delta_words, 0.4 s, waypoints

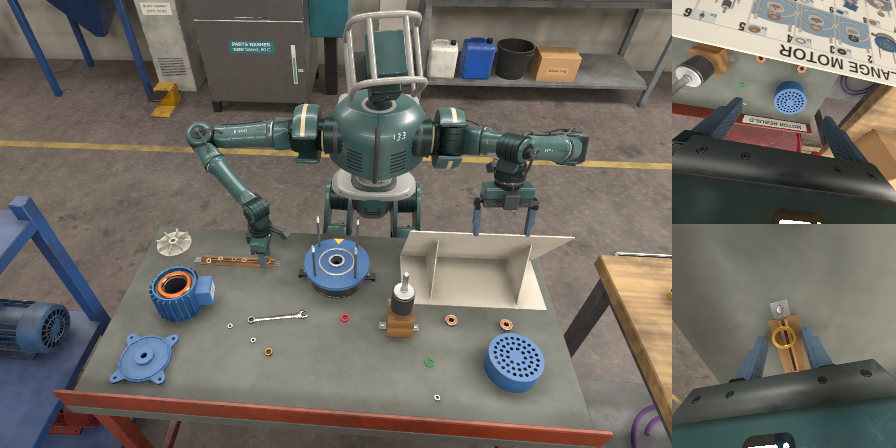R -244 1056 940, 0 100 0, -9 0 -100, 48. L 391 753 751, 3 96 -27, 100 -6 -8, 110. Base. Camera 1839, -1 69 72, 100 1 0

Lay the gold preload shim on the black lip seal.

R up 1 tipaway 0 close 27 L up 1 B500500500
